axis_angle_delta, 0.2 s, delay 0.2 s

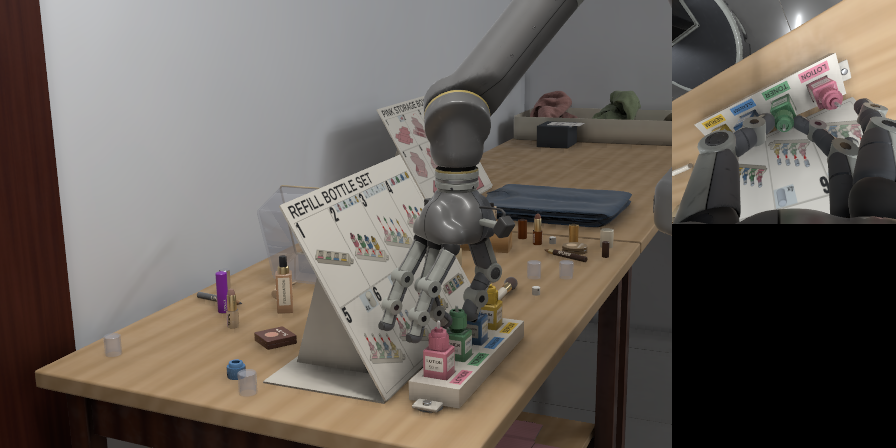R 384 412 100, 0 1 -100, 50 87 0, 23, tips 0 -24 176, 30 99 174, 0 22 178, -30 100 174. Base. Camera -64 1630 543, 45 -86 -24, -89 -46 -3

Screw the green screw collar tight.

position: 0.0 0.0 0.0; rotation: -0.08 -0.03 -1.00 0.9; gripper: 3.6; thumb: 0.0 -0.8 0.0; index: 0.0 1.3 -0.8; middle: 0.0 0.8 0.0; ring: 0.0 1.2 -0.7
base: 0.0 0.0 0.0
